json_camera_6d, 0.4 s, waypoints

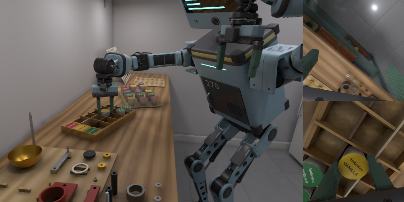R -216 44 992, -5 95 32, -94 7 -35, 44. L 244 -94 622, -5 95 31, 45 30 -84, 110. Base. Camera 421, 5 -95 -31
{"right": {"position": [-0.216, 0.044, 0.992], "rotation": [0.350, 0.314, -0.882, -0.935, 0.068, -0.347], "gripper": 0.044}, "left": {"position": [0.244, -0.094, 0.622], "rotation": [0.890, -0.099, 0.444, 0.452, 0.302, -0.839], "gripper": 0.110}, "base": [0.000, 0.000, 0.000]}

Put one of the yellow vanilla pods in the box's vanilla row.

{"right": {"position": [-0.216, 0.045, 0.992], "rotation": [0.353, 0.313, -0.882, -0.934, 0.068, -0.349], "gripper": 0.060}, "left": {"position": [0.244, -0.094, 0.622], "rotation": [0.890, -0.099, 0.444, 0.452, 0.302, -0.839], "gripper": 0.110}, "base": [0.000, 0.000, 0.000]}
